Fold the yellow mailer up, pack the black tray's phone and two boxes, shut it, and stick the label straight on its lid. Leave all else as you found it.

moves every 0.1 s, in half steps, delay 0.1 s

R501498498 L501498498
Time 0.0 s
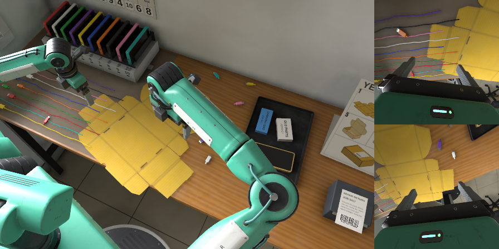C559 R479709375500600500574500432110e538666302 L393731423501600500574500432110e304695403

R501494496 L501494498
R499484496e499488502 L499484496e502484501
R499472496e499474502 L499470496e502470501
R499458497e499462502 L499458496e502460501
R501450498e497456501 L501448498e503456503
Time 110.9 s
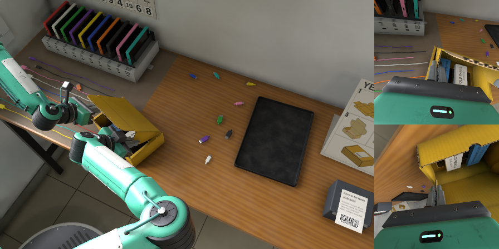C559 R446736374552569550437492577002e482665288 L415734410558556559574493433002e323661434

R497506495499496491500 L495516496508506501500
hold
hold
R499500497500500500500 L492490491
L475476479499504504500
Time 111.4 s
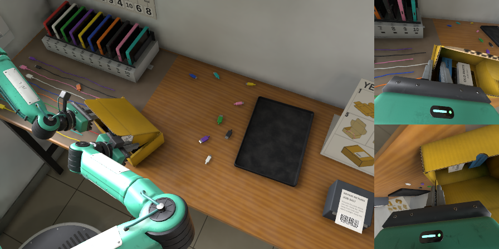C559 R446737374555566552434496575002e481666289 L414737410561552560572496430020e322664434

L463464473499514510508
L459458483499530523500e420462506
L462456500499546535512e395440499
L467460517498558546500e394408491
L474464523497564549512e421392478
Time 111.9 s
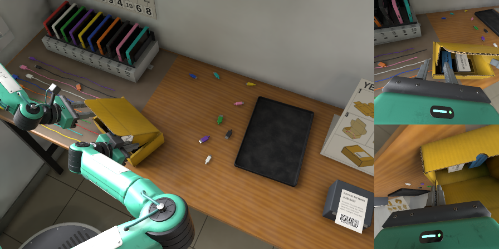C559 R446737374555565552434496575002e481666289 L405727407563565543550509414040e301650434

L482468522495562547500e461390472
L488472517496558543515
L497478510497554541500e532408473
L506486502499552542500e546456488
L512490495498556544517e548512507
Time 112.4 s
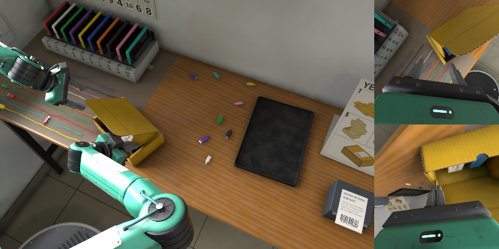C559 R446737374555565552434496575002e481666289 L401720412548587513498515401067e297628428

L513494492497562549500e559546519
L514492488495566549515e582536512
L520492483495564547500
L533494471498554539507
L547498452499538529500
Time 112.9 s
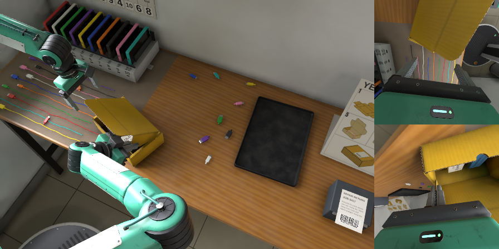C559 R446737374555565552434496575002e481666289 L405718410508599493442499419099e315632430

L562506434501520517503e614498472
L572516420500508506500e612504467
L570526422e594512470
L552534437
L529528461
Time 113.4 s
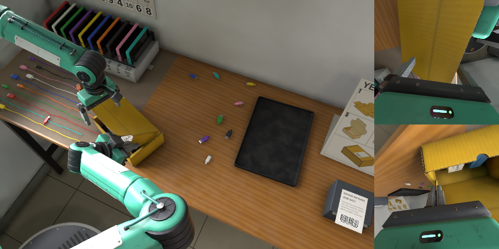C559 R446737374555565552434496575002e481666289 L422722393492599493428489431109e344633422

L509512484
hold
L499500497
L499500497
R501498498500500500518
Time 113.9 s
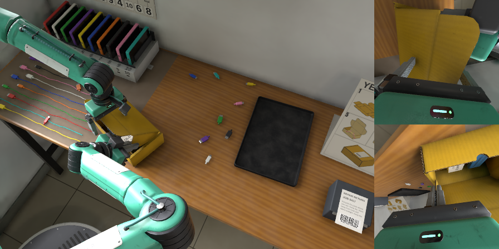C559 R446737374555565552434496575002e481666289 L426725388492599493428489431109e349635421

L499500497500500500500
hold
hold
R492488487
R483472469499500502500
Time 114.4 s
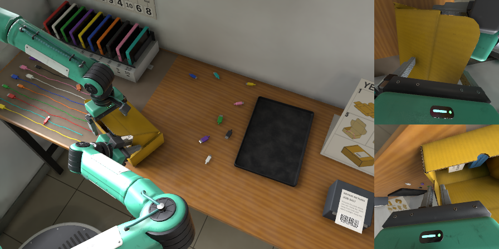C559 R446737373555566552434496575020e482665288 L426726388493599493428490431109e349635421

R481458454503504511500
R490456448506508525500
R500460454512512546500
R506466468516514566500e537506380
R507470479519518578503e531512371
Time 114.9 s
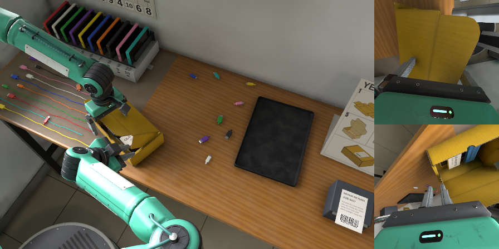C559 R444727362536577554446470579020e489664268 L426726388493599493428490431109e349635421

R505468485522520581500e519524376
R504468489521520583504e512530380
R501466490523516583500e504530385
R497466495525510584508
R491468501530504581500
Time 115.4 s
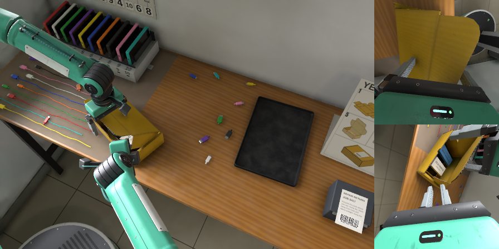C559 R445719359491575565492434575024e492669242 L426726388493599493428490431109e349635421

R489472509532498576505
R488476511533496567500
R492478512533496561503
R492480510531496554500
R494482506526496549500
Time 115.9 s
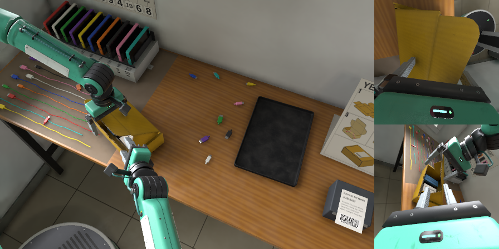C559 R443712361452535580538426555036e488684226 L426726388493599493428490431109e349635421

R494488504519498531500
hold
R497498501503500503500
hold
hold
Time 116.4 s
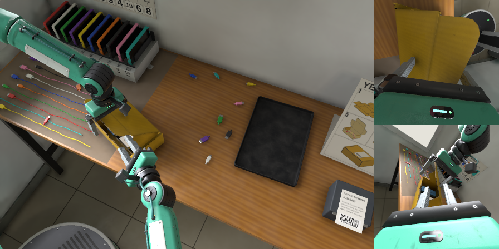C559 R443710361446517583551429548036e483700223 L426726388493599493428490431109e349635420

hold
hold
hold
R496498501
R495498503
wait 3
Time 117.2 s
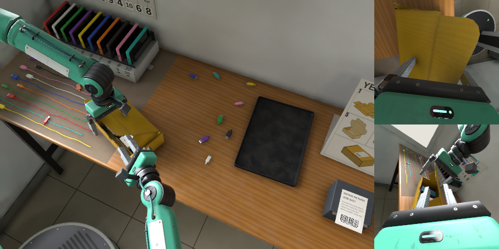C559 R442710362446517583551429548036e483700223 L426726388493599493428490431109e349635420

R491502510 L496500501
R482506524498498499497 L495500503
R476506534
R472506539501500498493
R473506537
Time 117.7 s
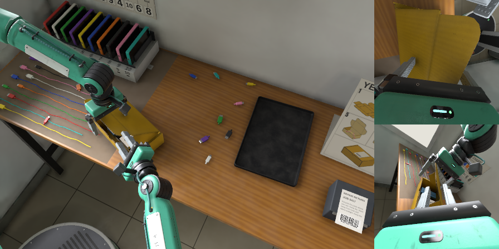C559 R439711367446517582551429548026e484701228 L426726388493599493428490431109e349635421

R477504532500500500483
R483502520
R489500509500500500491
hold
hold
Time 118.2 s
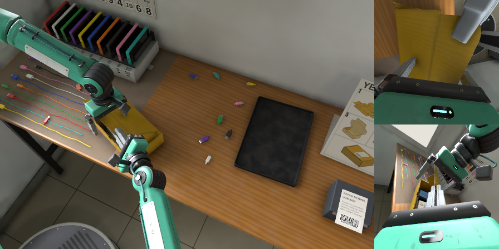C559 R435713373446517582551429548002e485701236 L426726388492599493428490431109e349635421

hold
R496500499501500496500
R494504498513500485500
R491510495526500471500
R488518492540500454500
R488524492552500443500
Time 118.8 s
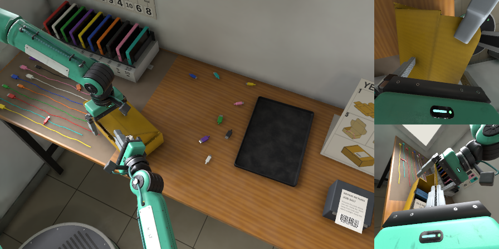C559 R434714372448513585540416537002e483705235 L426726388492599493428489431109e349635421

R491528495559498435500
R494530498563500430500
R499532502565502431500
R503532505565500431500 L498498499500498500493
R506528508562500434500 L499498502497498503500
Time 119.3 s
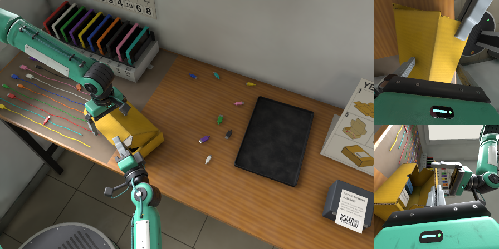C559 R433722372450494587482403484002e463734231 L426726388492599493428489431109e349635421

R507524511555500440500 L503496505494500506487
R508516509542502455500e438540536 L503498505493502508500
R504508506526502473500 L505496504494500506493
R498496499498502499500 L505496504494500506500
R493488496475502525510 L503496503494500506500
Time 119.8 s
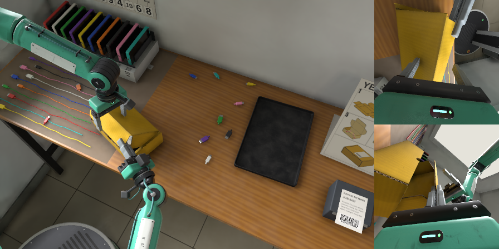C559 R435727373447483583451427453002e443750237 L427725390486598487429481432088e351638421

R490482491460500539508 L501496503494500504500
R490480491457500543512
R494484492469502532500
R499490491481500519503
R506496481 L498500499
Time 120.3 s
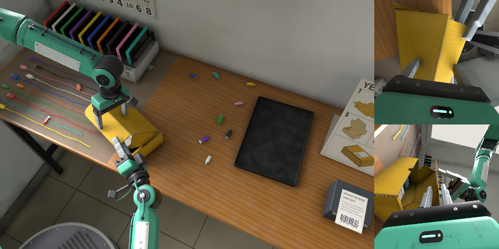C559 R433723371451492587476406478026e454741232 L428725390484597484430478432088e352639421

R514500469
R522502457500500500500
R529504457496498501487
R542522486476488503500
R560542522456478505484
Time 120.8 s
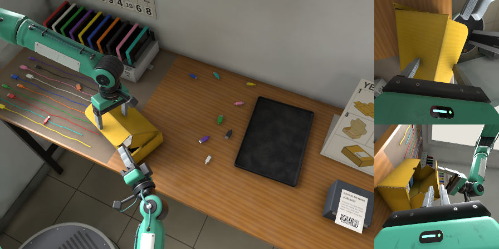C559 R439725363449496586479404483013e456738223 L428725390484598484430478432088e352639421

R571550540445474507500
R566546536445476507500
R539526521465486503500
R511506506486494498500
R497500497
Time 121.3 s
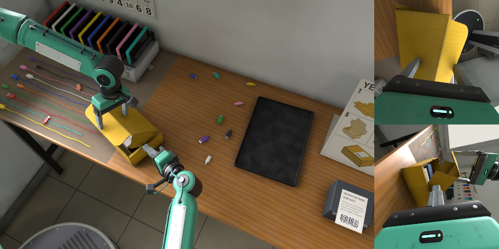C559 R454735371434524571484403518000e472723239 L428725390484597484430478432088e352639421

R497496497501500498500
hold
hold
hold
R492506512
R484514524
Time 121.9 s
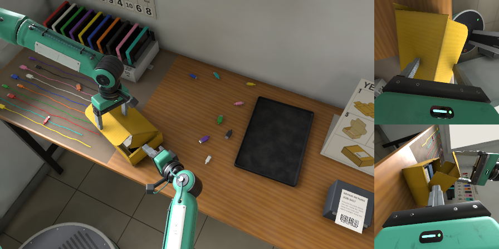C559 R454735370434525571483403518000e473722239 L428725390484597484430478432089e352639421

R481522525
R485528520499502502500
R490524511
R495516503 L498500499503500497497
R498508499501500498500 L495508503512500489500e494484498
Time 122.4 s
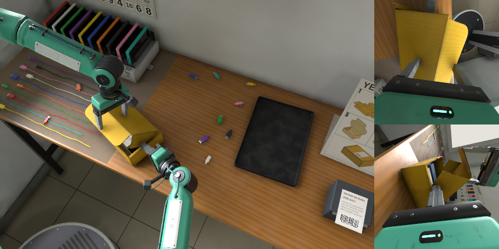C559 R450741376434524571484403518000e471726244 L428725390484597484430478432089e352639421

L492516504521500480495
L496518507522500478500
L502520507519500479494
L506520508519500479500
L506520508521500482492
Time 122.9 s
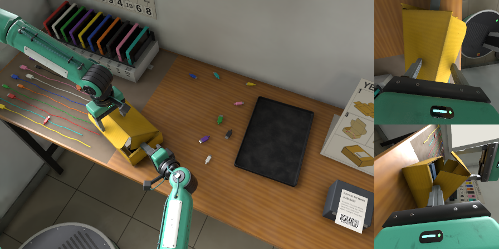C559 R450741376434524571484403517000e470726244 L428728391499600499428499430076e349634421

L506520508519500481500
L506520508518500483494e504504499
L504518506516500484500e503514503
L500520500513500487500e503520505
L497518497506500494497
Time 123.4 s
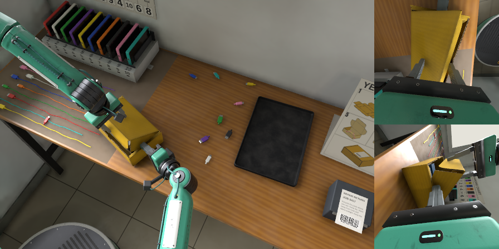C559 R450741376434524571484403517000e470726244 L429734393517597517431524432063e348634421

L497516497
L495514496496500505500
L495514496491500510500
L495512496487500513500
L494512494487500515513
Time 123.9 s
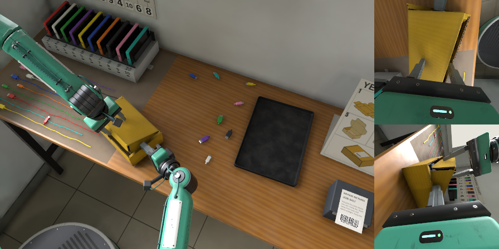C559 R450741376434524571484403517000e470726244 L428737392516597516430523432061e349636421

L487510487484500518500
R498502499 L481508481481500519500
R498492499 L480512483485500514500
R499482496 L485518487491500508500
R506474487 L490518492494500506500
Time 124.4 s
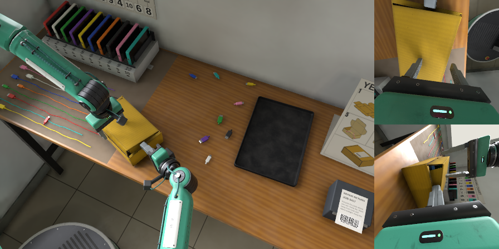C559 R450741376434524571484403518000e470726244 L426739389504600504428505430074e349641422

R515472480 L492516493493500508500e511516499
R511480485 L494514494493500508500e511516499
L495510496493500508500e509514499
R498498499
hold
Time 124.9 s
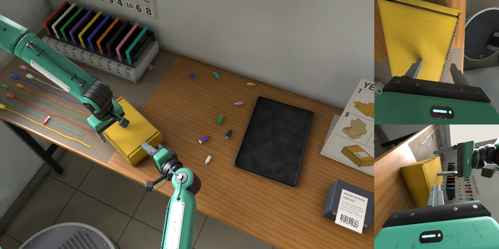C559 R453736373434524571483403518000e472723242 L425743388498600499428498430074e351644422

L496500499
hold
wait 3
R508484490 L494470504498500499500
R518468478500502500510 L491440514497500497483
R530460468500508500508 L482420536494500494500
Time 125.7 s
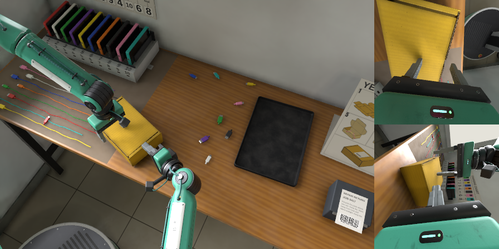C559 R454735372434524571484403518000e473723241 L424741389498600498428497430074e349643423

R540464461498512499505 L472420560489500488476e413480528
R550470455496518499500 L463428587485500482500e390492534
R553474454496522499512 L457434600483500480477e380508532
R555478453496524499500 L456440603483500480500e382520527
R555482453496524501506 L457442600483502480485e398524517
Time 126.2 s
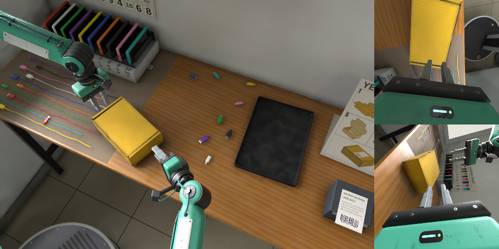C559 R466727362444526579486404522024e476716227 L417721407510599487428499431015e324639430

R550484457497522501500 L463448587485500482500e421522510
R538490466498518499500 L472460567487500487500e444518505
R521492482 L484478537494500494500
hold
hold
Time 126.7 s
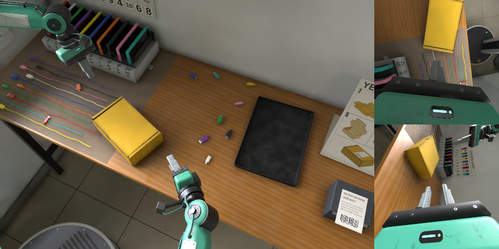C559 R477724352458529586490404527030e476709214 L408709427524594475427500431000e304643433

hold
hold
R498498499502502501500
R502494501
R506488502506502502500
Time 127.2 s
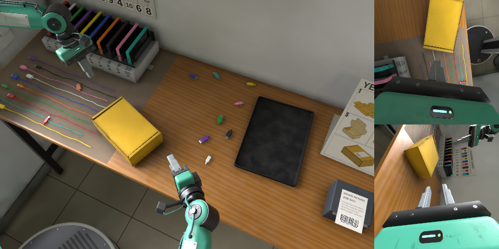C559 R477724352459528587490404526030e476710214 L409710427523594476427500431000e304643433

R510484503508502501500e503498505
R513480506512502502500e505492504
R519474506514504502500e506492506
R525470508516508501500e505494504
R531466508518510502500e505492504
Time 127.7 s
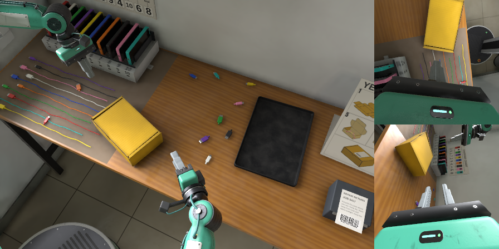C559 R481719354460520590492402518030e476708214 L409710427523594476427500431000e304643433

R542464507518512502500e506492506
R551462506520516502500e506492506
R557460506521520500500e507490504
R566462505521522500500e507488504
R575464501519526500500e508486507
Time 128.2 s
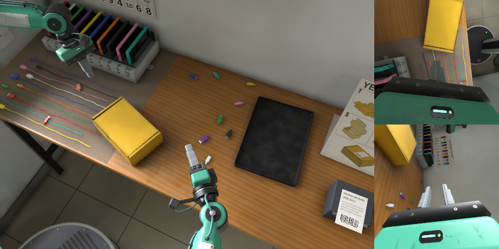C559 R493710356473503596495400502030e478706214 L409710427523594476427500431000e304643433

R587468499516530501500e509484505
R594470495513534500500e509486505
R600478489508536501500e507486504
R605484482506538500500e507486504
R607492476502538501500e507486504
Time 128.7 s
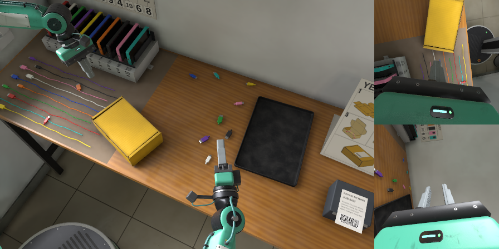C559 R518703355500491600494401491030e480701215 L409710427523594476427500431000e304643433

R606502471497538501500e509484505
R606508465492538504500e510480503
R602516459488538505500e508482502
R595522455484534505500e508480502
R587526453481530506500e507484504
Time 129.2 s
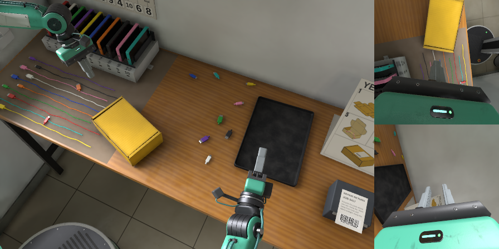C559 R547704347534495594493400497030e482696214 L409710427523594476427500431000e304643433

R579530452480528508500e507486504
R568534453480524510500
R560534452477518512500
R549532453479514512500e508478502
R540526456481510513500e504484501
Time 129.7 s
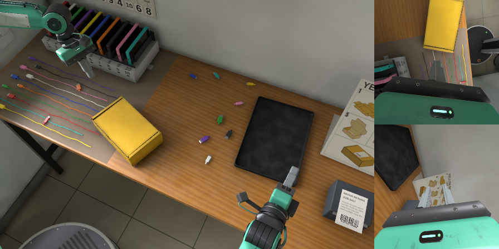C559 R567714335554516583503401517030e483691214 L409710427523594476427500431000e304643433

R528528461483504513500e505488504
R522520465486500512500e505486504
R514516469486498512500e503488503
R511510474488498511500e503488503
R506508477493496508500e503490503
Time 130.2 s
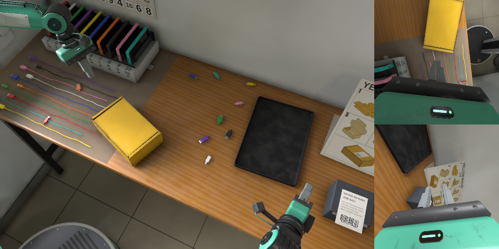C559 R576721324553536577516407533030e484686213 L409709427523594476427500431000e304643433

R502504480496494507500e503492503
R502498482496494507500e501494503
R500498487498494506500e503494505
R499496491499496504500e503494505
R499494491499496504500e503496505
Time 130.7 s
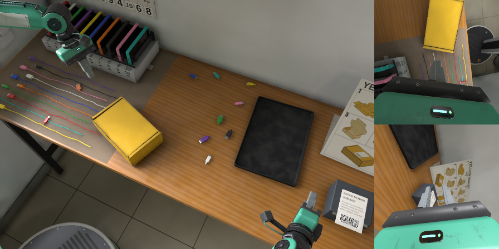C559 R577722320547541578519409536030e485684212 L409710427523594476427500431000e304643433

Re501498504
R497494495502496501500
hold
hold
hold
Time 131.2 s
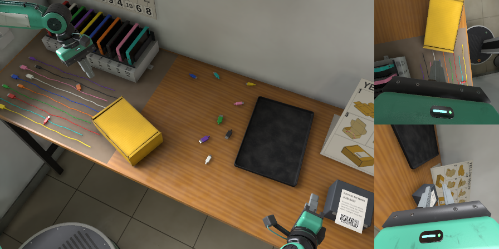C559 R577721318543542580520409537030e485684211 L409710427523594476427500431000e304643433

hold
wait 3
B500497500
B500486501
R499496497 B499471502
R502500492499500502500 B499457502
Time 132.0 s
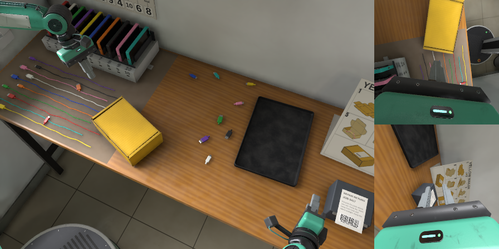C559 R579720317543542580519409537030e486684210 L410710426524594475428500431000e305643431

B499449502
B499445503
B499447503
B499455502
B499468501
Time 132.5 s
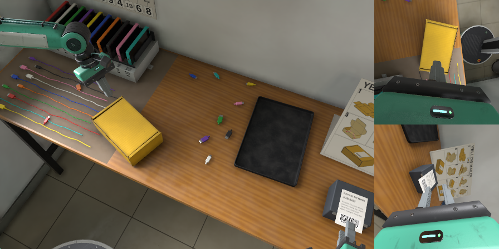C559 R598721298542542580520409537030e505683192 L429709404523594476428500430000e321643411

B500484501
hold
hold
hold
hold
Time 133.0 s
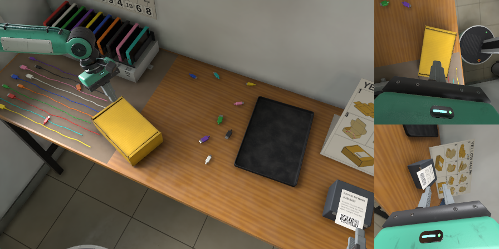C559 R601721295542543580520410538030e511683186 L431710402524594476429500430000e326643405

hold
hold
hold
hold
hold
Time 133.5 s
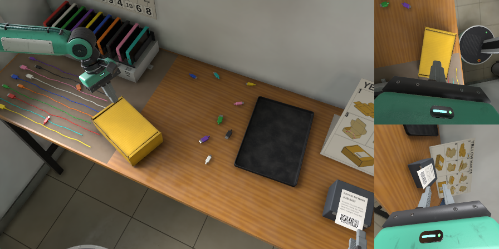C559 R601721294542543580520410538030e511683186 L432710401524594476428500430000e327643405

R501520504500498500500
R505544510500496500500
R511566518500496500500
R517572526501496498500
R517566537
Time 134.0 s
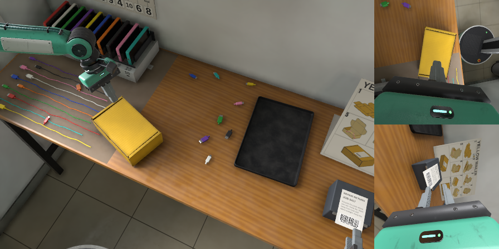C559 R604734298539542582518409538030e511693195 L432710401524594476428500430000e327643405

R518548542500498500500
R515528537e504518573
R510516526
R505504512
hold
